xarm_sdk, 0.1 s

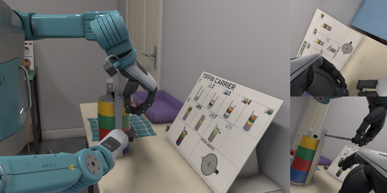R 423 -49 890, 0 72 -69, 59 56 58, 96, tips 15 -11 123, 21 103 125, 4 104 126. L 474 -34 1008, -25 27 -93, -94 -30 16, 12, tips 15 -33 125, 21 -59 125, 4 -59 125. Base. Camera 480 -708 1232, 3 96 -27, 100 -3 2
right.set_servo_cartesian([422.6, -48.8, 890.0, 140.1, -25.2, 153.1])
right.set_gripper_position(850)
right.move_thumb(15.1, -10.6, 123.5)
right.move_index(20.9, 102.6, 125.3)
right.move_middle(4.4, 104.2, 125.7)
left.set_servo_cartesian([473.7, -34.0, 1007.9, 170.0, 19.0, -75.8])
left.set_gripper_position(103)
left.move_thumb(14.7, -32.5, 124.8)
left.move_index(20.6, -58.9, 125.1)
left.move_middle(3.6, -59.5, 124.9)
base.move(0.0, 0.0, 0.0)

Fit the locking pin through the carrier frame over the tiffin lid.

right.set_servo_cartesian([422.3, -48.4, 890.3, 140.1, -25.2, 153.1])
right.move_thumb(15.1, -10.2, 124.3)
right.move_index(21.0, 104.3, 124.7)
right.move_middle(4.4, 104.4, 125.9)
left.set_servo_cartesian([466.7, -15.4, 1008.0, 169.9, 19.1, -75.7])
left.set_gripper_position(4)
left.move_thumb(15.1, -56.1, 116.1)
left.move_index(19.9, -45.6, 119.5)
left.move_middle(4.4, -48.6, 119.5)
base.move(-0.1, 0.0, 0.0)
